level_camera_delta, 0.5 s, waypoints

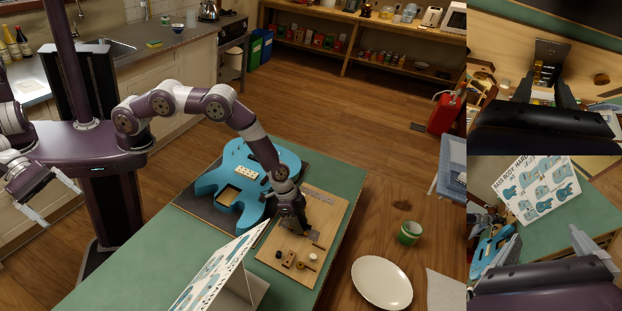R -392 595 520, 79 49 -37, -58 37 -73, 94. L 277 801 666, 46 86 -23, 45 0 89, 44. Base. Camera 1684, 4 61 79, 100 -6 0

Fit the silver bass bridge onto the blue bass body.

R500500500500500500500 L499432507500500500490 B500500500
